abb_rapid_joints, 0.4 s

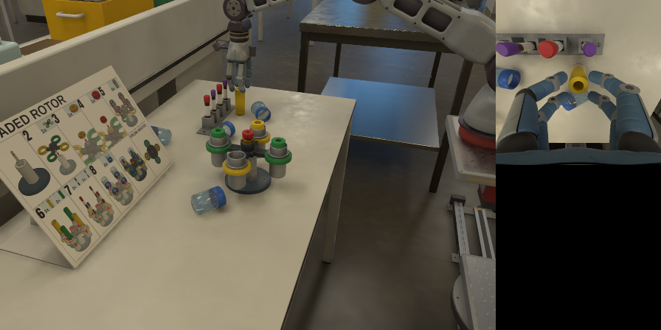R joints 5 59 50 0 70 85, 1041 -65 104, 0 0 -100, 0 -100 0, 31, tips 19 -23 146, 18 23 147, -18 23 147, -18 -23 147. Torso joints 385. Base. Camera 615 1180 601, 26 -81 -52, -95 -30 0
MoveAbsJ [5.0,59.4,50.5,0.0,70.1,85.0], vmax, fine, tool0;
g_MoveTo 30.6;
Set_thumb [18.6,-23.4,146.4];
Set_index [18.4,23.2,146.7];
Set_middle [-18.4,23.1,146.6];
Set_ring [-18.4,-23.2,146.6];
Set_torso [384.8];
Set_base [0.0,0.0,0.0];

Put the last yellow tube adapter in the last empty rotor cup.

MoveAbsJ [5.0,59.9,51.0,0.0,69.1,85.0], vmax, fine, tool0;
g_MoveTo 15.2;
Set_thumb [18.6,-15.6,146.4];
Set_index [18.4,14.8,146.7];
Set_middle [-18.4,14.8,146.6];
Set_ring [-18.4,-14.9,146.6];
Set_base [0.0,0.2,0.0];
